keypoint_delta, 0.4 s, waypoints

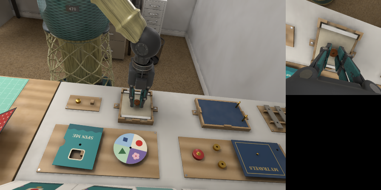R 44 493 480, 0 100 -1, 100 0 1, 22. Camera 540, 9 69 71, 99 -13 0

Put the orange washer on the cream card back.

R500509500504500500495500499
